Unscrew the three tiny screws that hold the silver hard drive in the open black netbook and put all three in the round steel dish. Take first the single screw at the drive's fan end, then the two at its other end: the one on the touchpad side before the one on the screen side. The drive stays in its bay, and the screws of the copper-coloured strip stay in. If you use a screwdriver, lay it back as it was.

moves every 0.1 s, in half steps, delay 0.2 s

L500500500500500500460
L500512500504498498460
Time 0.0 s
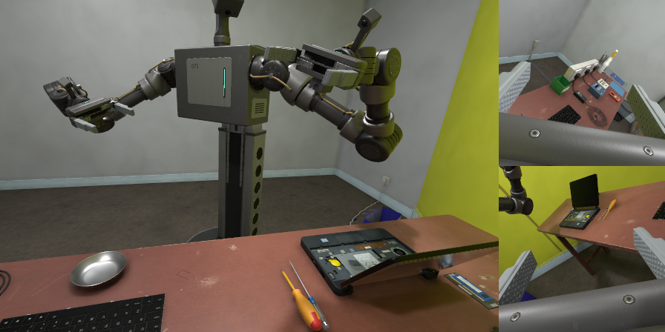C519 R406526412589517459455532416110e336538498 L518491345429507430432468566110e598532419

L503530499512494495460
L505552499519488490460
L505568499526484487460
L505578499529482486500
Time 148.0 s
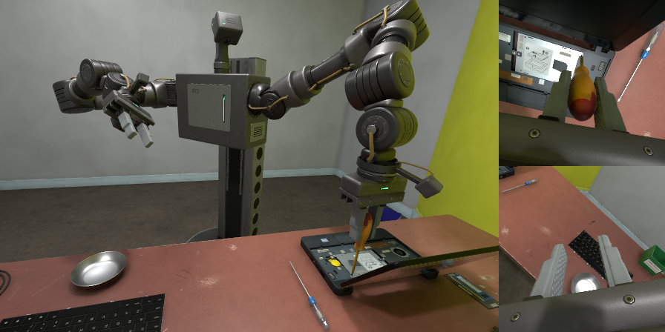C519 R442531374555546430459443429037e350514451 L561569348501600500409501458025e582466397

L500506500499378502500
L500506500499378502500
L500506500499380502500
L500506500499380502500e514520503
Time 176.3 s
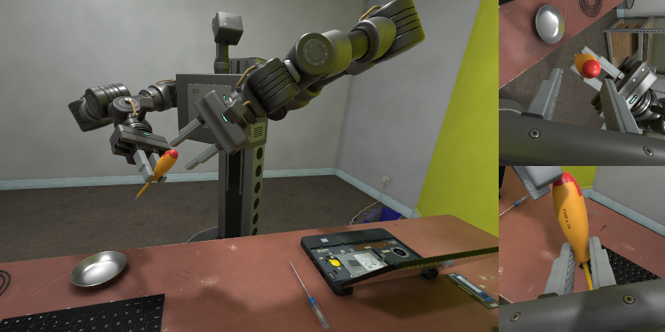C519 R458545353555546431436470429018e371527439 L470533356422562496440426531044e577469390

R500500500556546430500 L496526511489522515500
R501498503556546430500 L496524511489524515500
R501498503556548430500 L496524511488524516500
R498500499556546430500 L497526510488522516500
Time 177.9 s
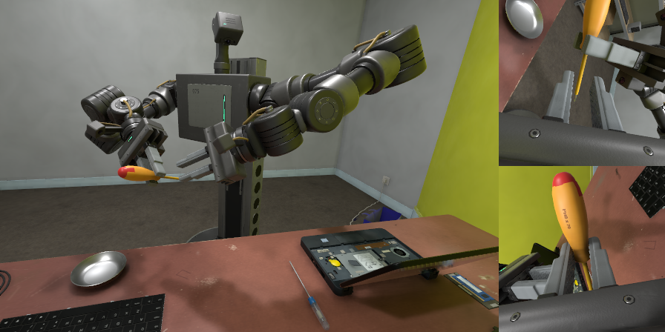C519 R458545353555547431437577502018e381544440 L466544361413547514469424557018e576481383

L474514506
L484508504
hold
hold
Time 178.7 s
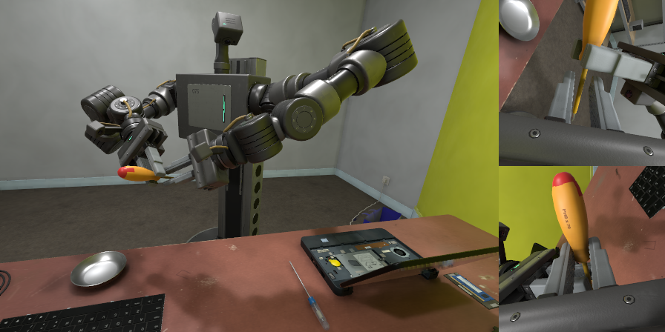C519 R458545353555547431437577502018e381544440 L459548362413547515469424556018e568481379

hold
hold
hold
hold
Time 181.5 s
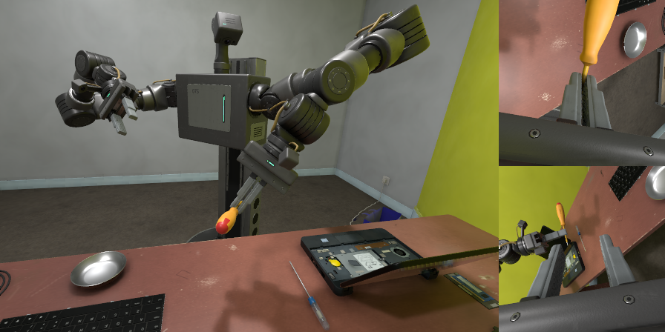C519 R427525389555546430437577502041e343526459 L499559350447583484416451521004e581470393

L570524482503474470500
L562538485505472471500
L551552488504472472500
L543566493504472472500
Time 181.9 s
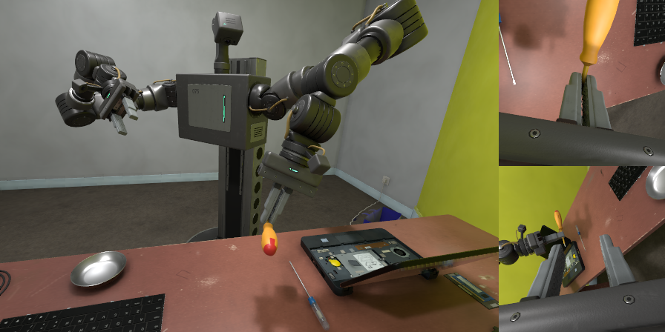C519 R427525389555546431437577502041e343526459 L514564346468592479405468503004e579466394

L538568494504474472500
L535570495504474472500
L533572494504474472500
L527570497501478478500
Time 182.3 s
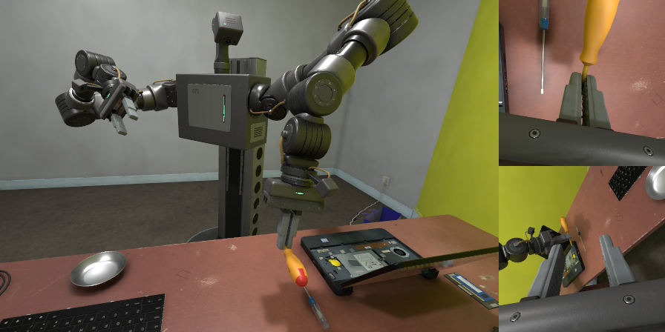C519 R427526389555547431437577502041e343526459 L523577345490597478402486484004e568465387

L517564498501488487500
L509556500501494494500
L504544500
L500528500
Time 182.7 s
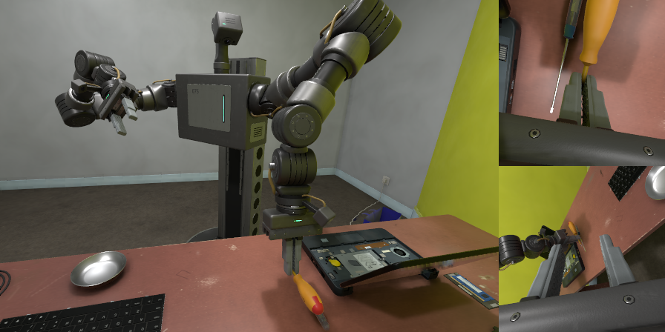C519 R427526389555547431437577502041e343526459 L528591344506598479404500471004e555470377

hold
hold
L500498500
hold
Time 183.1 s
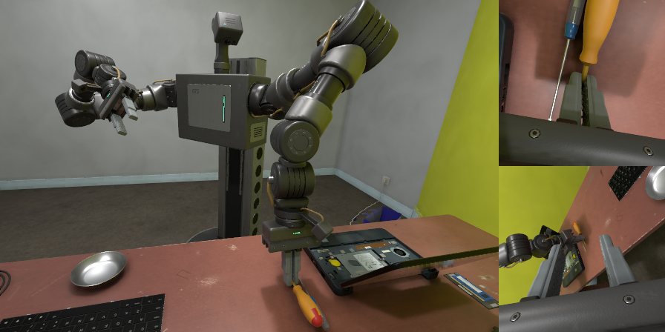C519 R427526389555547431437577502041e343526459 L528596344507598480404500471004e553475374

L500500500
L500504500
L500506500
L500506500
L500506500
hold
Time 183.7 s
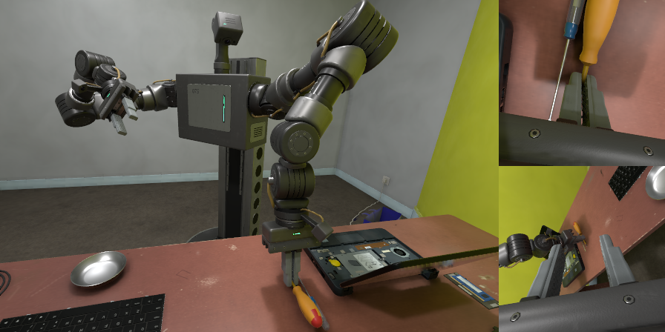C519 R427526389555546431437577502041e343526459 L528596344506598479404500471004e553476374

L500504500
L500504500
L500506500
L500500500
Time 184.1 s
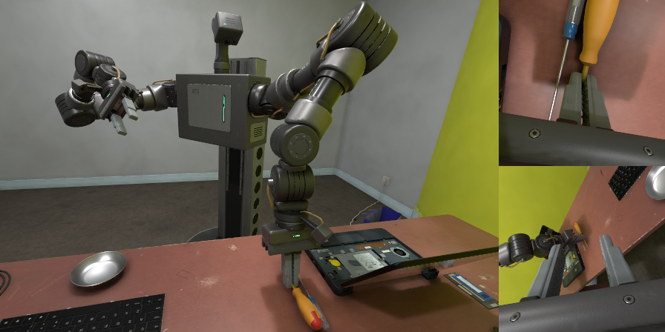C519 R427526389555547431437577502041e343526459 L528597344506598479404500471004e553477374

hold
hold
hold
hold
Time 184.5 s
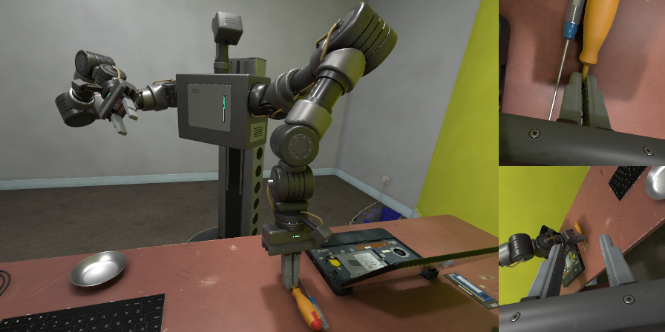C519 R427526389555546431437577502041e343526459 L528598344506598480404500471004e553477374

hold
L500500500500500500510
hold
hold
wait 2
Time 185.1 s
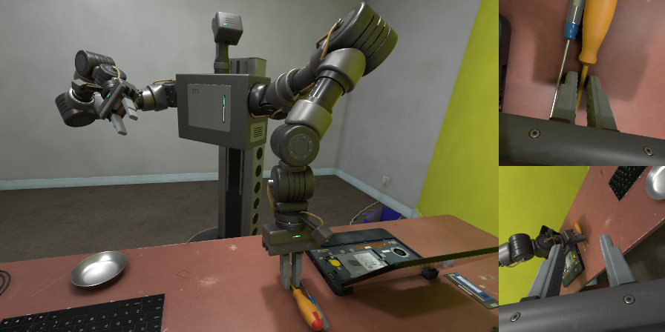C519 R427525389555546431437577502041e343526459 L528598344506598480404500471014e553477374

hold
R500496500 L500496500
R500486500e500486500 L500486500e500486500
R500470500e500472500 L499470502e500470500
R499456502e500456500 L499456502e502456501
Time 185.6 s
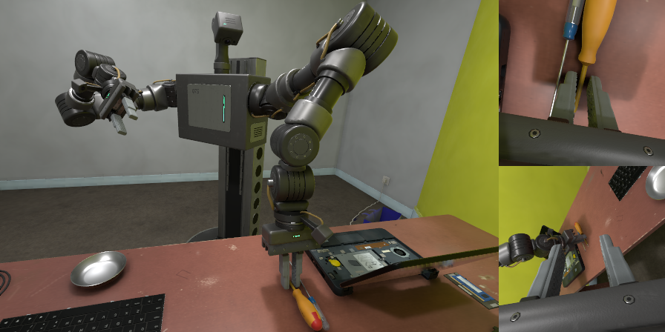C519 R427525389555547431437577502041e343526459 L528597344506598479404500471014e553477374

R501446503e499448497 L501446503e502450504
R500448500e501450498 L502448501e502452504
R500454500e501454498 L500454500e502454501
R500460500e500458500 L500460500e498458499
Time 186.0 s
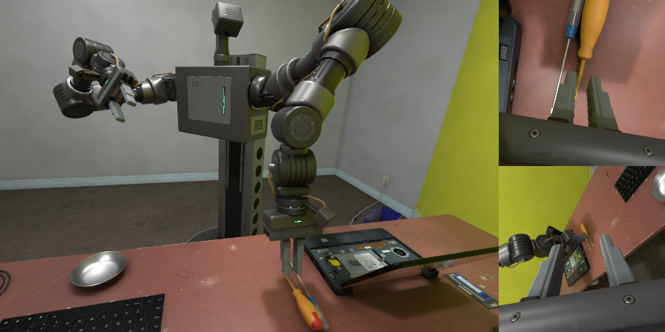C519 R427516389555546431437577502041e343518459 L528588344506598479404500471014e553469374

R500460500e500458500 L498458499e500458500
R500458500e500458500 L500458500e500458500
R499456502e500458500 L500456500e500458500
R502458501e500458500 L500458500e500458500
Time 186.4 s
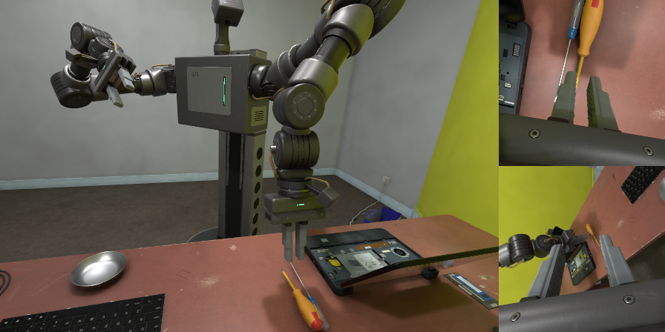C519 R427507389555547431437577502041e343509459 L528579344506598479404500471014e553460374

R500460500e500460500 L500458500e500458500
R500462500e500462500 L500462500e501460498
R500468500e501468503 L500468500e499466495
R500482500 L500482500e499482495
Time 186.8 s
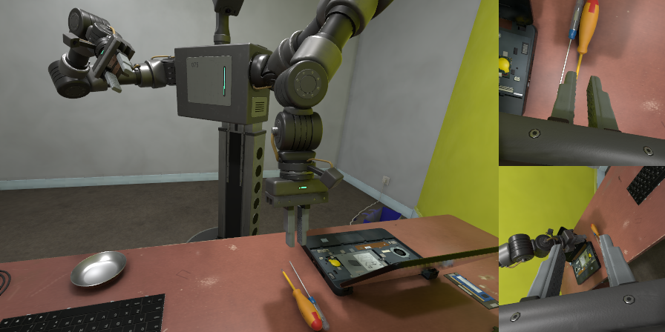C519 R427499389555547431437577502041e343500459 L528571344506598479404500471014e553451374

Le499494497
hold
R500498500
hold
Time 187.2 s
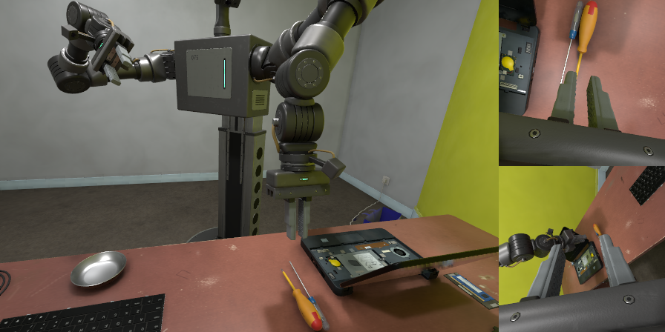C519 R427496389555547431437577502041e343496459 L528568344507598479404500471014e553447373

hold
L523504508
L549510519503502502500
L575514529508502502500
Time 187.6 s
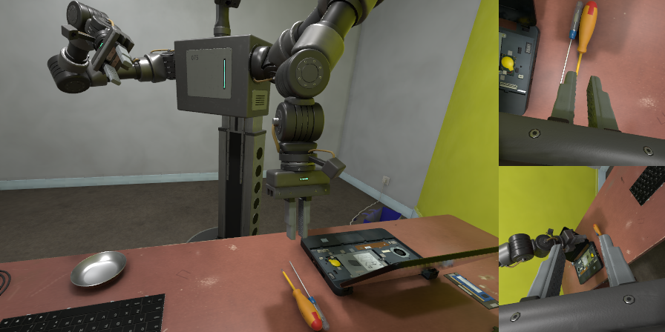C519 R427496389555546431437577502041e343496459 L528568344506598479404500471014e553447374

L589516534508502502500
L595518536508502502500
L598520538510502503500
L598520538510502503500e578516549
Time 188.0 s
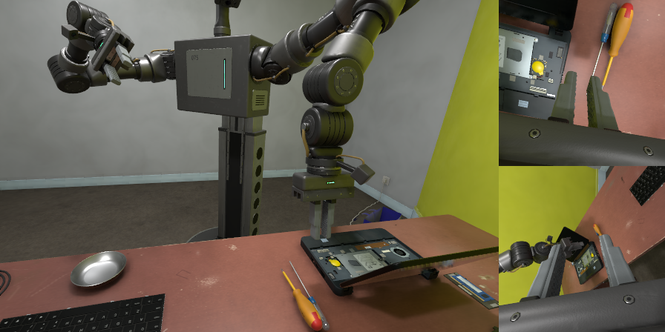C519 R427496389555546431437577502041e343496459 L543571349505599484404500472014e566449378

L600520539510502503500
L600520539509502500500
L598520538511502501500
L598522538510502503500
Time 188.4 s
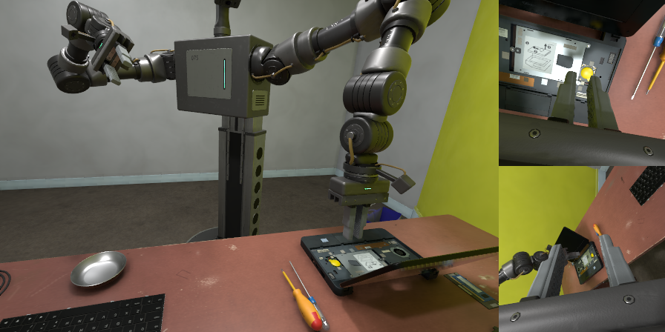C519 R427496389555546431437577502041e343496459 L563575357502600490404499473014e582453388

L594526533508500502500
L571540520506500501500
L544554504506502501500e512550495
L520556493
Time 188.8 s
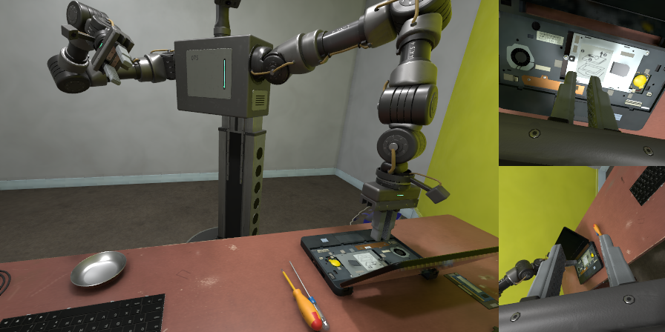C519 R427495389555546431437577502041e343496459 L582580363500600496403499474014e592455396

L509546492503500499500
L503526495
hold
hold
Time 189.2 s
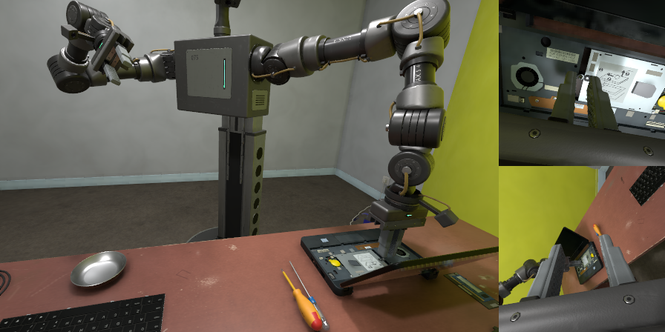C519 R427496388555547431437577502041e343496459 L587590362500600499403499475014e594466395

hold
hold
hold
hold
L500504500
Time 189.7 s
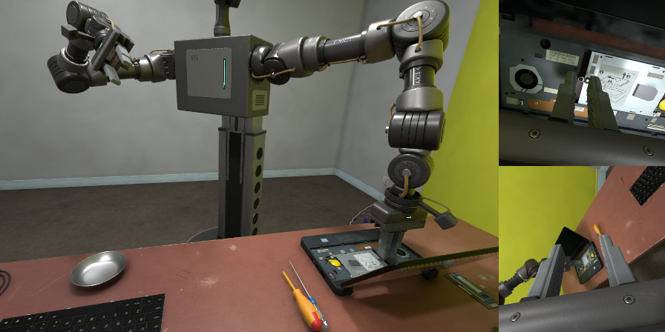C519 R427496389555547431437577502041e343496459 L587591362500600499403500475014e594467395

L500508500
L501512503
L500510500
L500508500
L498506499
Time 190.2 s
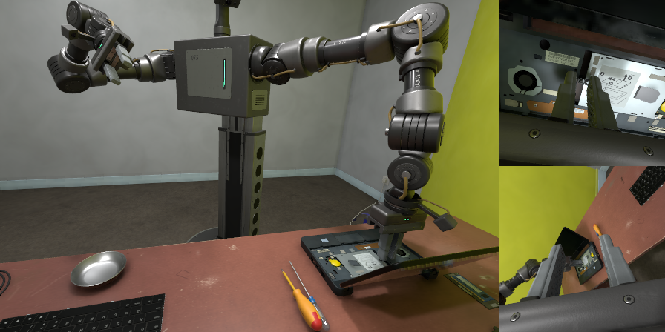C519 R427496389555546431437577502041e343496459 L587592362500600499403500475014e595469395

L497506501
hold
L500504500
L500504500
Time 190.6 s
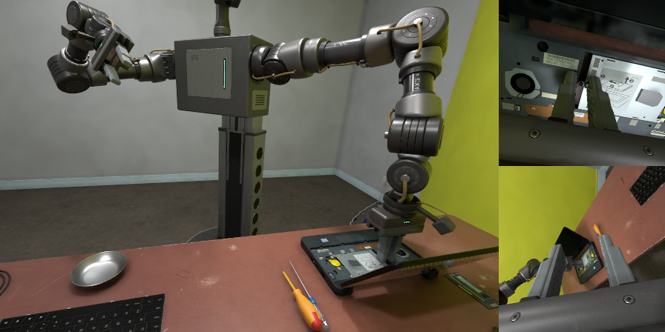C519 R427496389555546431437577502041e343496459 L587594362500600499403500475014e595471395

L500506500
L500500500
hold
hold
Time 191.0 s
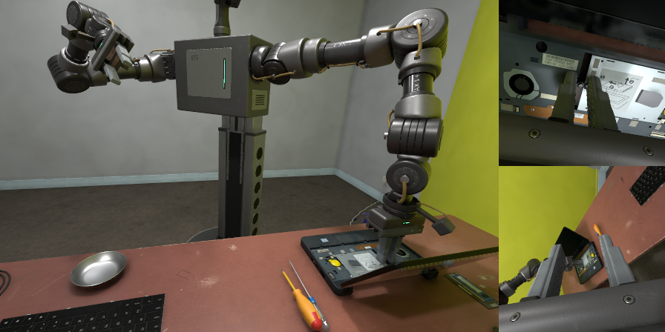C519 R427495389555546431437577502041e343496459 L587594362500600499403500475014e595471395

hold
hold
hold
L500500500500500500486
hold
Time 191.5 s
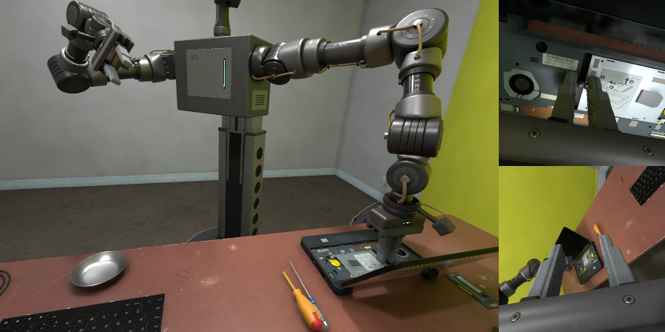C519 R427496389555546431437577502041e343496459 L587594362500600499403500475014e595471395

hold
hold
hold
hold
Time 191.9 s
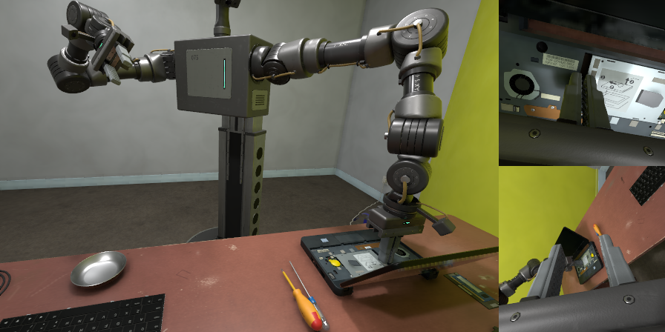C519 R427496389555546431437577502041e343496459 L587594362500600499403500475003e595471395

L500498500
L500496500
L499492502
L499490502
L500490500
L500490500
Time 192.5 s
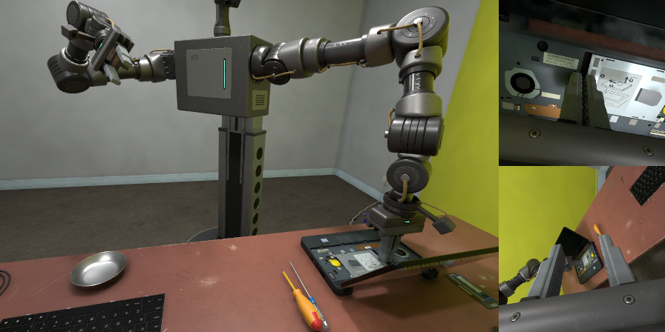C519 R427496389555547431437577502041e343496459 L587593362500600499403500475003e595470395

L500492500
L500494500
hold
hold
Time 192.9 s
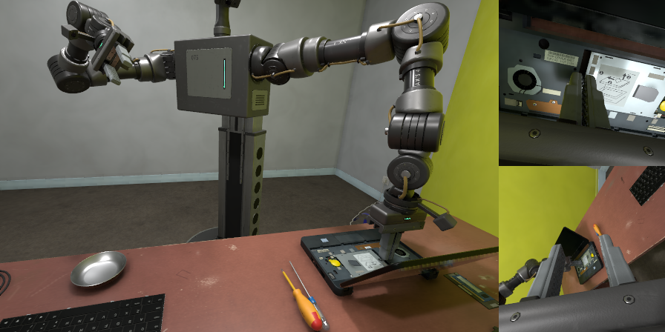C519 R427496389555546431437577502041e343496459 L587591362500600499403500475003e595468395

hold
Le506506506
Le520520521
Le529532530
L502500501e525534528
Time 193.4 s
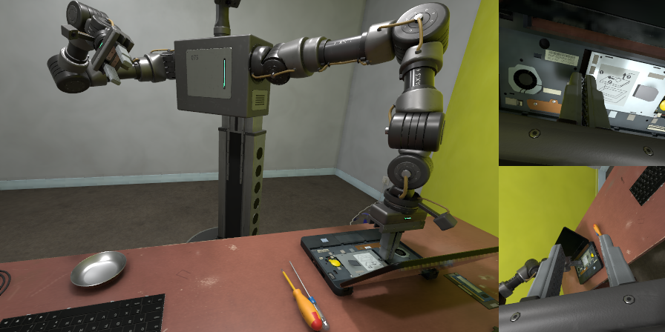C519 R427496389555546431437577502041e343496459 L587591362500600499403500475003e595468396

Le522530526
Le517530523
Le514524520
hold
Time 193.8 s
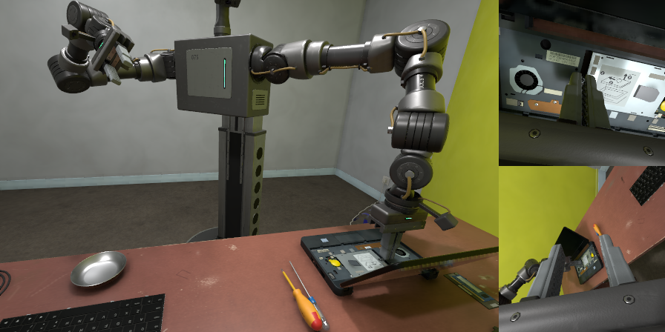C519 R427495389555546431437577502041e343496459 L587591362500600499403499475003e600474401

Re501500498 Le507516511
hold
hold
Re500500500 Le503510506
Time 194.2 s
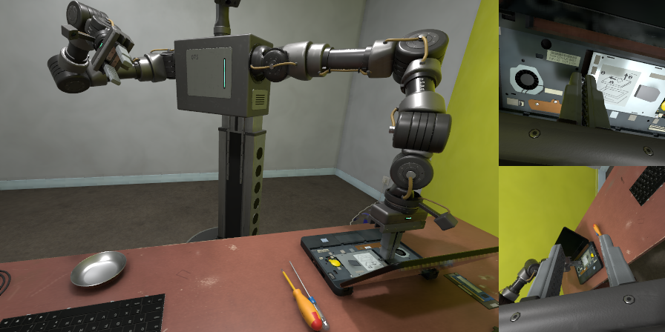C519 R427496389555547431437577502041e343496459 L587591362500600499403500475003e603478404

hold
hold
hold
Le501508503
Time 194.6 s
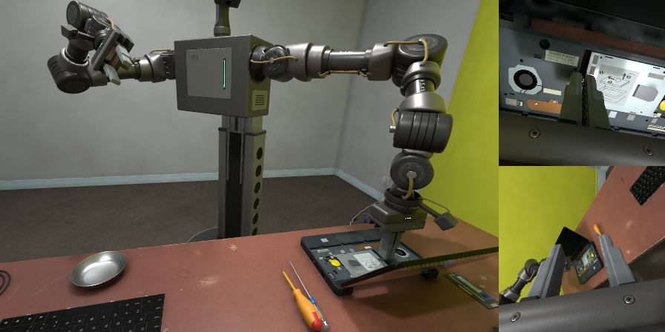C519 R427495389555546431437577502041e343496459 L587591362500600499403499475003e603480406

hold
hold
hold
L499500502
